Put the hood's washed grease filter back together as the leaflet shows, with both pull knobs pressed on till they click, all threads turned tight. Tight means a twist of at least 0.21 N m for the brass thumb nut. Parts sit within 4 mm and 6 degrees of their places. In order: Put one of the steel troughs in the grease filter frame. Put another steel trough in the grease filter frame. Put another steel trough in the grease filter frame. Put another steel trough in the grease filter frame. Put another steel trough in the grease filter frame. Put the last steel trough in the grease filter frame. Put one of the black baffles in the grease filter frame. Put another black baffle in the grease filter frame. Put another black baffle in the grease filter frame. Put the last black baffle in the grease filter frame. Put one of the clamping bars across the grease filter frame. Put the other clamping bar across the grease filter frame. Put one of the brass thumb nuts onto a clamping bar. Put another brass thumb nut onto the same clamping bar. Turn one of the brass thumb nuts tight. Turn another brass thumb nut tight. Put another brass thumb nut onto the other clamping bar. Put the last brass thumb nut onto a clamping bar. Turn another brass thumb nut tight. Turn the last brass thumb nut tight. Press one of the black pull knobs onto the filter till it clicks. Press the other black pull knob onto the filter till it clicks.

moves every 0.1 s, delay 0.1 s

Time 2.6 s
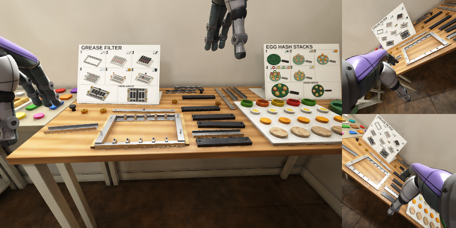C528 R526506328500600500483500599096t515488623i521606624m504606625r487607622e590500285 L447529304500600500517500401096t515512623i521394624m504394625r487393622e390509245 E490529

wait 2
Li501500500r500511501
Li502500500m501500500r500542494
Li502500500m502500500r502563467
Lr503551448
Lr503523456
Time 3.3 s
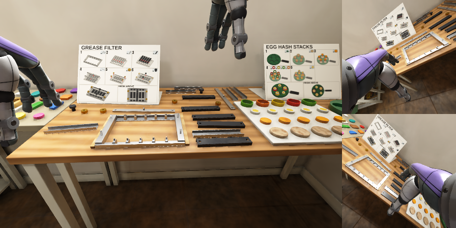C528 R526506328500600500483500599096t515488623i521606624m504606625r487607622e590500285 L447529304500600500517500401096t515512623i523395624m505394625r488437613e390509245 E490529

hold
Lr500500492
hold
hold
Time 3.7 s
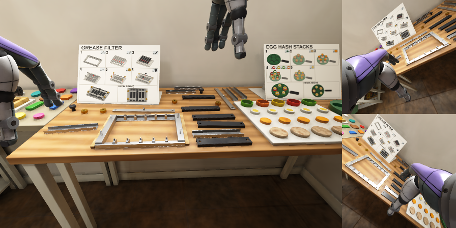C528 R526506328500600500483500599096t515488623i521606624m504606625r487607622e590500285 L447529304500600500517500401096t515512623i523394624m506394625r490460569e390509245 E490529

Ri501500500r500489501
Ri502500500m501500500r500458494
Ri502500500m502500500r502437467 Lr500499499
Rm502500500r503449447
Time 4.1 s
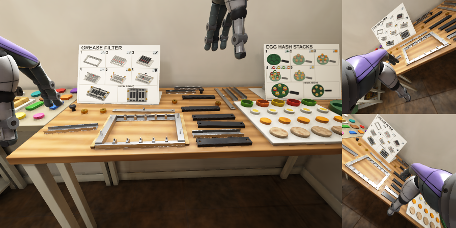C528 R526506328500600500483500599096t515488623i522605624m504606625r487590622e590500285 L447529304500600500517500401096t515512623i523394624m506394625r490460567e390509245 E490529

Rr502478457
Rr501496479
Rr500499493
Rr500500495
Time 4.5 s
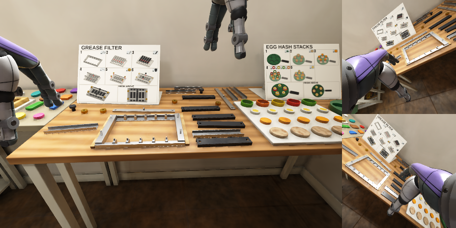C528 R526506328500600500483500599096t515488623i523606624m506606625r490540571e590500285 L447529304500600500517500401096t515512623i523394624m506394625r490459566e390509245 E490529

R500498500 L500498500
R500493499e497498503 L500493499e501502506
R500486499e496494504 L500486499e502501510
R500480500e495488503 L500480500e503496510
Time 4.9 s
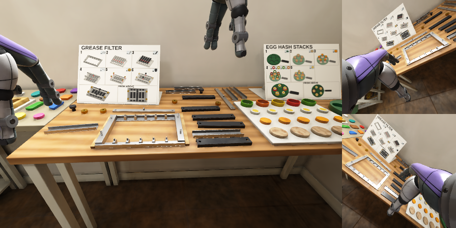C528 R526506328500600500483500599096t515488623i523606624m506606625r490540566e589501286 L447528303500600500517500401096t515512623i523394624m506394625r490459566e390510246 E490529

R500475499501500500500e494484502 L500476500e505492510
R500477499e496484501 L500478500501500500500e504490507
R500481500e498484500 L500481500e503488504
R500479500e497482500 L501479500e504486504
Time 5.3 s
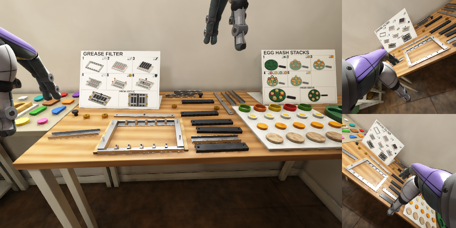C528 R526503329500600501483499599096t515488623i523606624m506606625r490540566e587502288 L446526305500600501517501402096t515512623i523394624m506394625r490459566e391515251 E490529

R500480500e498482499 L500480500e503485503
R500482500e499482499 L500481500e503486502
R500478500e498480498 L500478500e504484503
R500479500e498481498 L500479500e503484502
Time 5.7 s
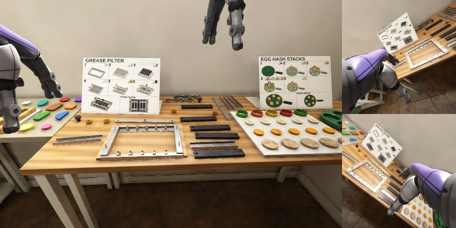C528 R525503331500600501483499599096t515488623i523606624m506606625r490540566e585503290 L446526307500600501517501401096t515512623i523394624m506394625r490459566e392518255 E490529

R500481499e499482498 L500482500e503485501
R500481499e499482498 L500481500e503485502
R500480500e499481497 L500480500e503485501
R500482501e499481497 L500481500e504486501
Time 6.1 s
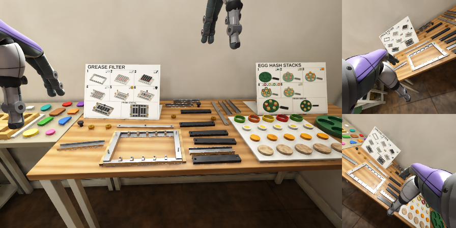C528 R525503333500600501483499599096t515488623i523606624m506606625r490540566e584504291 L446526309500600501517501401096t515512623i523394624m506394625r490459566e393520258 E490529

R500483501e499482497 L500483500e504487502
R500485501e499484498 L500486501e504490501
R499492502e501488498 L500492501499500500500e503494500
R499499502499500500500 L500499501e503501502
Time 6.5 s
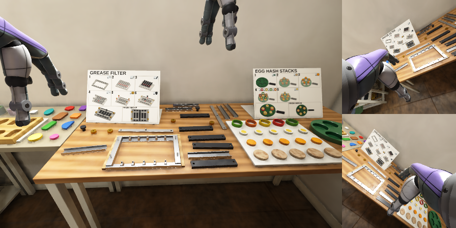C528 R525504337500600501483499599096t515488623i523606624m506606625r490540566e583505293 L445527312500600501517501401096t515512623i523394624m506394625r490459566e394523261 E490529

R500503502
hold
hold
hold
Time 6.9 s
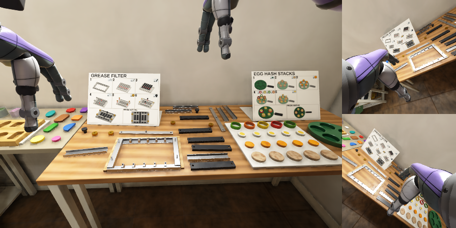C528 R524508339500600500483500599096t515488623i523606624m506606625r490540566e583507294 L445531314500600500517500401096t515512623i523394624m506394625r490459566e395527263 E490529

L500499500
R499500500
R497500500500499502500
R494502500499499504500
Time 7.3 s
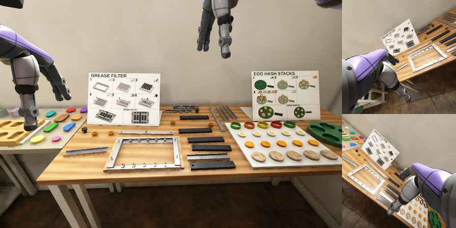C528 R524508338500600500483500598096t515488623i523606624m506606625r490540566e583506294 L445530314500600500517500401096t515512623i523394624m506394625r490459566e395527263 E490529

R491503500499499506500
R486504500498499508500e501501500
R483504500497498510500e502500499
R480505500497498513500e503503500
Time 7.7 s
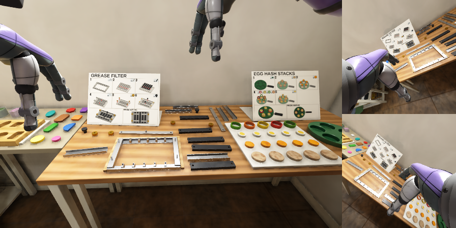C528 R518509338490599497481501598096t515488623i523606624m506606625r490540566e584508295 L445530314500600500517500401096t515512623i523394624m506394625r490459566e395527263 E490529

R477505499496499516500e504507501
R474504497494499518500e504505500
R472503496491499520500e504506500
R470501495490500522500e503507501
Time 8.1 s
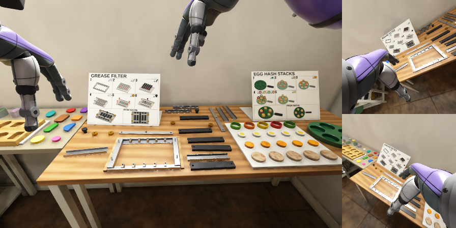C528 R507512337466593489478503598096t515488623i523606624m506606625r490540566e585510295 L445531314500600500517500401096t515512623i523394624m506394625r490459566e395527263 E490529

R468498494487501525500e504509501
R468495493484502527500e503510502
R470491493482503529500e504509501
R471488494479504531500e505511500
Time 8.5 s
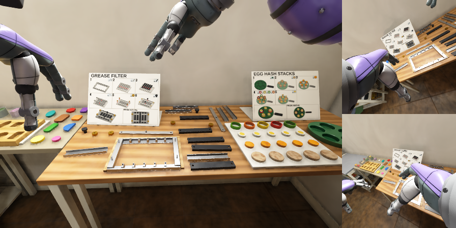C528 R492509334434570473477515596096t515488623i523606624m506606625r490540566e586513295 L445531314500600500517500401096t515512623i523394624m506394625r490459566e395527263 E490529

R474483496476505533500e506511501
R479480499473505533500e506512500
R485475504469506534500e505510500
R492475511466507535500e505511500
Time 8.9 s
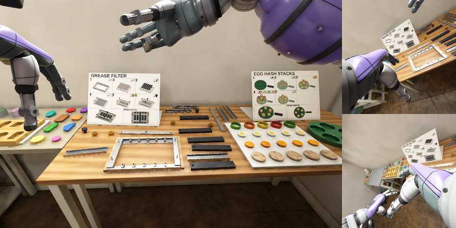C528 R480499332409517462470539587096t515488623i523606624m506606625r490540566e588518296 L445530314500600500517500401096t515512623i523394624m506394625r490459566e395527263 E490529

R499476519464508535500e505513500
R507477527461509537500e505514500
R515482535460510537500e506514499
R524490543457511538500e507514498
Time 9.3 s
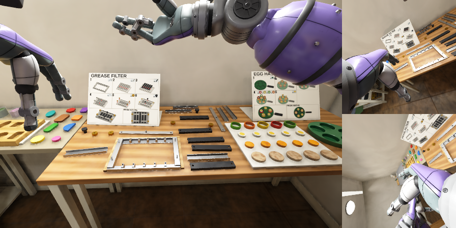C528 R481486343415451483452561563096t515488623i523606624m506606625r490540566e590523296 L445530314500600500517500401096t515512623i523394624m506394625r490459566e395527263 E490529

R533499549456512539500
R540512552457513539500
R548525556457515541500
R552539553458517540500
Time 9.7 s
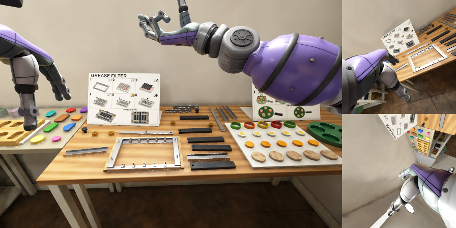C528 R498486367459419541425556534096t515488623i523606624m506606625r490540566e593528295 L445530314500600500517500401096t515512623i523394624m506394625r490459566e395527263 E490529

R558554549458520541500e505511497
R560564539461522540500e506509496
R562573530462524542500e503510498
R561582520463527544500e502511499
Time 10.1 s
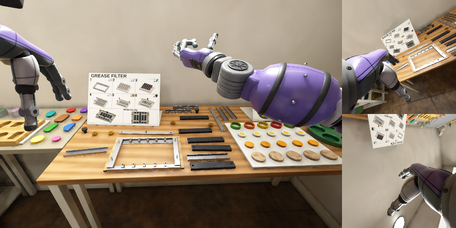C528 R526513388522454586409522535096t515488623i523606624m506606625r490540566e595534293 L445530314500600500517500401096t515512623i523394624m506394625r490459566e395527263 E490529

R556579508467529546500e500509500
R549573499473530547500e497507502
R539556494480530544500e497503502
R533549492485531543500e497501502
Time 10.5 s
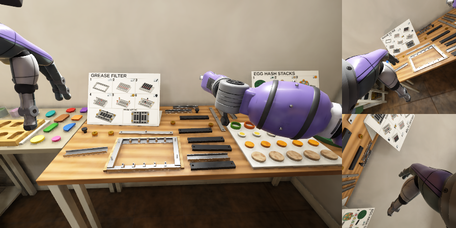C528 R551548390565526571429486570096t515488623i523606624m506606625r490540566e596538293 L445530314500600500517500401096t515512623i523394624m506394625r490459566e395527263 E490529

R528538491490530539500e496499503
R525531490493530536500e497498502
R523528488495532534500e497498502
R520524488498532531500e497497502
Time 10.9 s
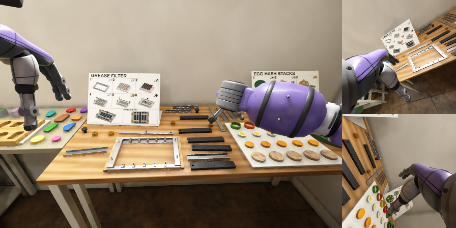C528 R563567384560572534482471594096t515488623i523606624m506606625r490540566e595539294 L445530314500600500517500401096t515512623i523394624m506394625r490459566e395527263 E490529

R518521487499532528500e499497501
R516517487500531524500e499498501
R514515487501531521500e498499501
R513512487501530519500e498497501
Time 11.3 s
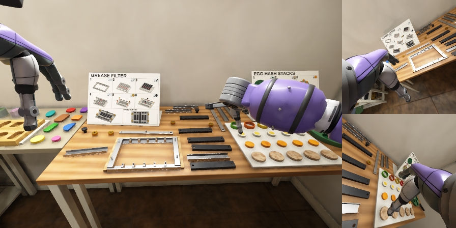C528 R570577377536593510539476589096t515488623i523606624m506606625r490540566e594538294 L445530314500600500517500401096t515512623i523394624m506394625r490459566e395527263 E490529

R512511487501528516500e499498501
R511510487501527513500e499499501
R509508488501526511500e498498501
R508505489501524509500e498498501
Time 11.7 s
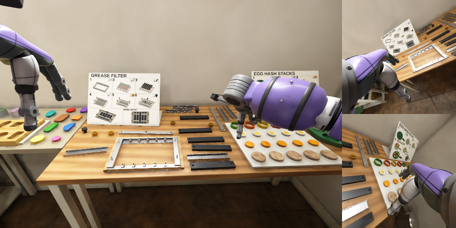C528 R574582371515599500577488563096t515488623i523606624m506606625r490540566e594537294 L445530314500600500517500401096t515512623i523394624m506394625r490459566e395527263 E490529

R507505489501521507500e499499501
R506504490501518506500e500499500
R505503492501516505500e499499501
R504503493500514503500e498499501
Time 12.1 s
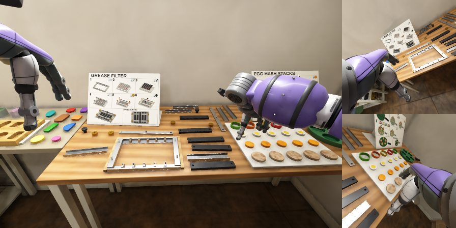C528 R577584367504600500593496536096t515488623i523606624m506606625r490540566e594537295 L445530314500600500517500401096t515512623i523394624m506394625r490459566e395527263 E490529

R504502494500511502500e499499501
R503500496501508502500
R502501497500506501500
R501500498
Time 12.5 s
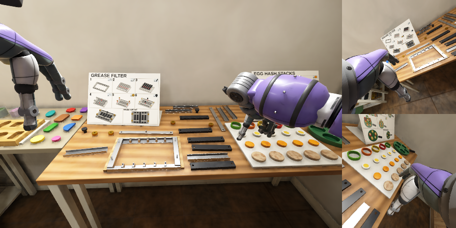C528 R578584364500600500598500521096t515488623i523606624m506606625r490540566e593536295 L445530314500600500517500401096t515512623i523394624m506394625r490459566e395527263 E490529

R500500499500501500500
R500500500
hold
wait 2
B504500499
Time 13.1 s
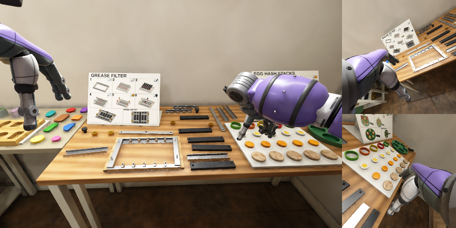C528 R578584364500600500598500519096t515488623i523606624m506606625r490540566e593536295 L445530314500600500517500401096t515512623i523394624m506394625r490459566e395527263 E490529

B512499498
B521498497
B530497496
B538497494
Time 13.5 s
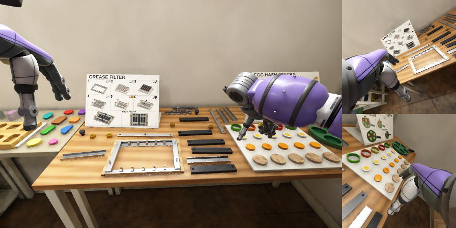C528 R578584364500600500598500519096t515488623i523606624m506606625r490540566e593536294 L445530314500600500517500401096t515512623i523394624m506394625r490459566e395527262 E490529

B545496493
B550495492
B555495491
B561495490
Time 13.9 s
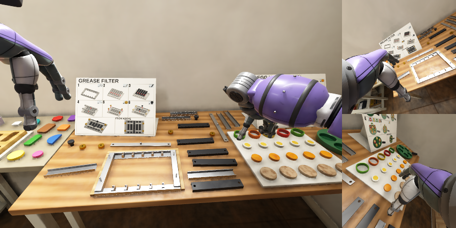C528 R578584364500600500598500519096t515488623i523606624m506606625r490540566e593536292 L445530314500600500517500401096t515512623i523394624m506394625r490459566e395527260 E490529

B564494490
B568493489
B570493489
B568494489
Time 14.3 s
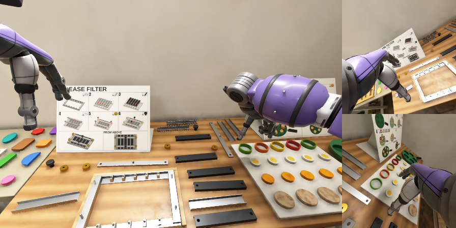C528 R578584364500600500598500519096t515488623i523606624m506606625r490540566e593536291 L445530314500600500517500401096t515512623i523394624m506394625r490459566e395527259 E490529

B567494490
B565494490
B564494490
B561494490
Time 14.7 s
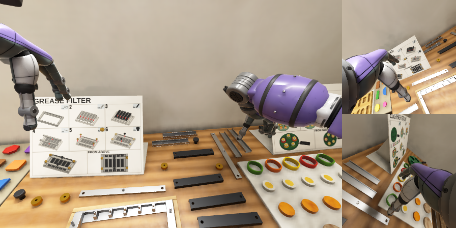C528 R578584364500600500598500519096t515488623i523606624m506606625r490540566e593536292 L445530314500600500517500401096t515512623i523394624m506394625r490459566e395527259 E490529

B556495491
B550496492
B542496493
B536497494
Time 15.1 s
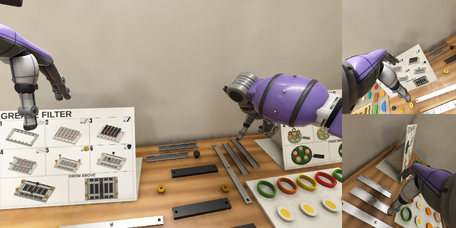C528 R578585364500600500598500519096t515488623i523606624m506606625r490540566e593536292 L445530314500600500517500401096t515512623i523394624m506394625r490459566e395527260 E490529

B528498496
B520498497
B511499498
hold
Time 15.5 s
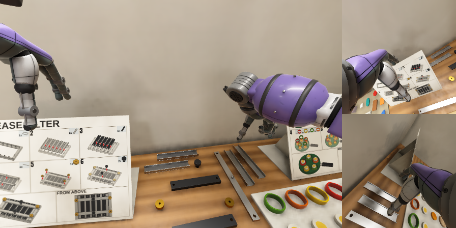C528 R578585364500600500598500519096t515488623i523606624m506606625r490540566e593536293 L445530314500600500517500401096t515512623i523394624m506394625r490459566e395527262 E490529

hold
hold
hold
hold
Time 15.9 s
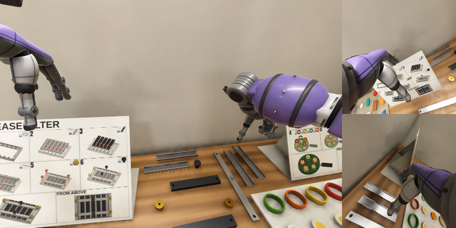C528 R578584364500600500598500519096t515488623i523606624m506606625r490540566e593536295 L445530314500600500517500401096t515512623i523394624m506394625r490459566e395527263 E490529

E501505
E507526
E515557
E523590
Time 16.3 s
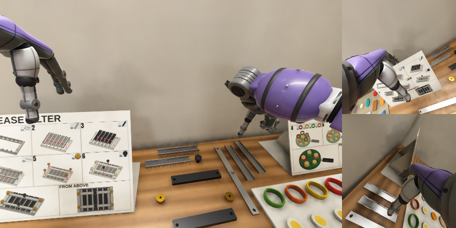C532 R580583363500600500598500518096t515488623i523606624m506606625r490540566e594535294 L446529315500600500516500401096t515512623i523394624m506394625r490459566e395525265 E491532

E528611
E529616
E525600
E517570
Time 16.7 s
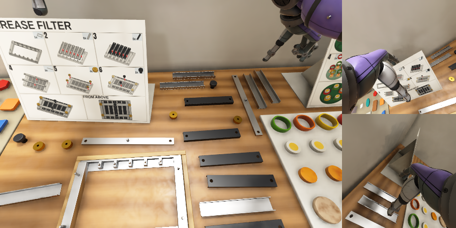C558 R596573359500600500600500506096t515488623i523606624m506606625r490540566e601525289 L457519327500600500504500400096t515512623i523394624m506394625r490459566e401516283 E497558

hold
hold
hold
hold
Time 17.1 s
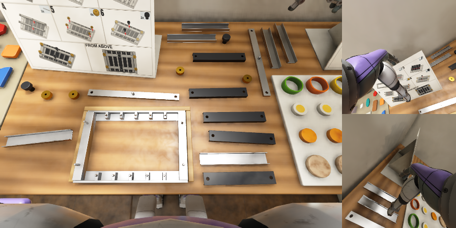C568 R601571358500600500600500502096t515488623i523606624m506606625r490540566e604522288 L461516332500600500500500400096t515512623i523394624m506394625r490459566e403513291 E500569

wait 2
Ri500498501 Li501502501
R500502503t500506501i500491501m500494500 Lt500494501i501509501m500506500
R501505506t500511501i500486501m500488500 Lt500489501i500514501m500512500
R501514508t500511501i501488500m500488500 Lt500489501i500512500m500512500
R501524509t500512500i501490500m500488500 Lt500488500i500510500m500512500
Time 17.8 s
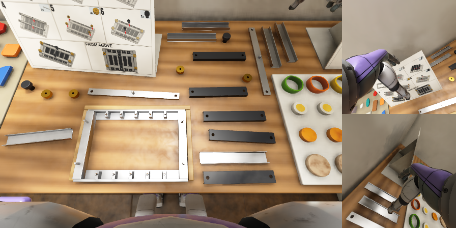C568 R601571359500600500600500502090t515494624i523596626m506600625r490540566e603523288 L461516332500600500500500400089t515506624i524404626m506400625r490459566e403513291 E500569

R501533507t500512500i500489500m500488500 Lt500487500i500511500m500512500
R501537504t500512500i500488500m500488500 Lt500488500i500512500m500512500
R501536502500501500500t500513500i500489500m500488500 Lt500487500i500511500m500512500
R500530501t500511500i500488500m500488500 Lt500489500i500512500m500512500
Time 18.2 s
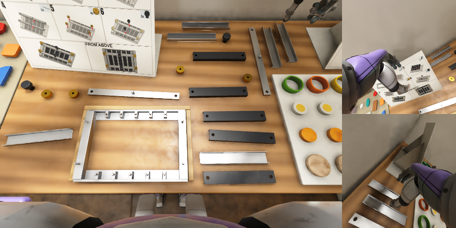C568 R602585362500600500600500502060t515509624i524582626m506585625r490540566e600529291 L461516332500600500500500400059t515491624i524418626m506416625r490459566e403513291 E500569

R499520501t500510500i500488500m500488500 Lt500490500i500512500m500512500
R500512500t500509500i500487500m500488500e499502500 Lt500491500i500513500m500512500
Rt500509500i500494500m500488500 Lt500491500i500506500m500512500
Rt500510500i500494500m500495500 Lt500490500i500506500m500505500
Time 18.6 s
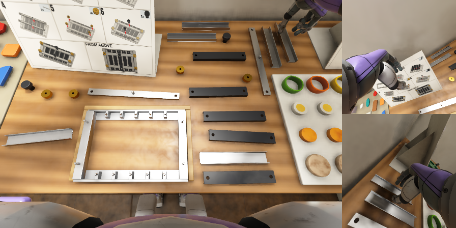C568 R602595363500600500600500501032t515521624i524567626m506569626r490540566e598533291 L461516332500600500500500400031t515478624i524433626m506431625r490459566e403513291 E500569

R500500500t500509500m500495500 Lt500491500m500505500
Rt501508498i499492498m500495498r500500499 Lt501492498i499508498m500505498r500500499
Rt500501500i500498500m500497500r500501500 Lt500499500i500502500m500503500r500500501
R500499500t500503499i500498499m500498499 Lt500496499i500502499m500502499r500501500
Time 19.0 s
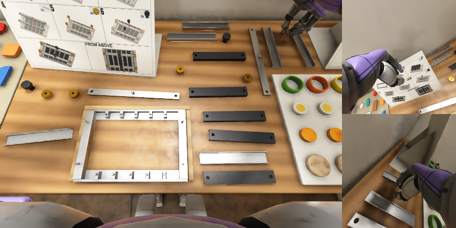C568 R602595363500600500600500501013t515532624i524560625m506561625r490540566e598533291 L461516332500600500500500400013t515467624i524440625m506439625r490459566e403513291 E500569

R500495500t501512496i499495498m500495498r500500498 Lt499502501i500498501m500499501r500500501
R501490499t499500500i500501500m500499500r500499500 Lt500500501
R505483497500499500500t500504499i500499500m500497500r500500499
R510478494500498500500t499493503i501505502m500504502r500500502
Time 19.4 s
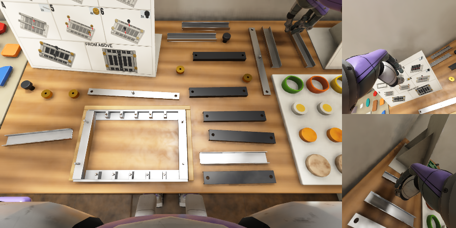C568 R602592362500600500600500501001t516540622i523556624m506557624r490540565e599532291 L461516332500600500500500400012t515467624i523440626m506440625r490460566e403513291 E500569

R518484490500496500500m500503501r500500501
R523496487500495500500
R520510488500496501500i500501500
R513520492500497501500
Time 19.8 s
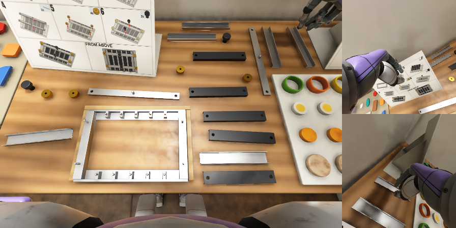C568 R609586358500600500600500506012t515533625i524560626m506560625r490540566e606529285 L461516332500600500500500400012t515467625i523440626m506440625r490460566e403513291 E500569

R507519496
R503513499
R501507500
hold
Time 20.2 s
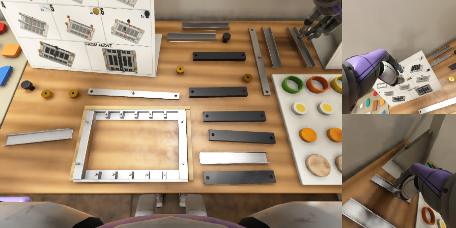C568 R613594356500600500600500509013t515533625i524560625m506560625r490540566e608532282 L461516332500600500500500400012t515467625i523440626m506440625r490460566e403513291 E500569

hold
R499505500e499498501
R498510500500500499500
R499514501
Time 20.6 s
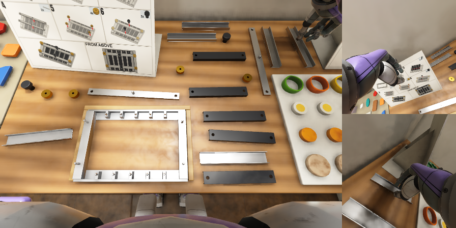C568 R613595356500600500600500509013t515533625i524560625m506560625r490540566e608532282 L461516332500600500500500400012t515467625i523440626m506440625r490460566e403513291 E500569

R500517500
R500514500
R500509500
R500504500
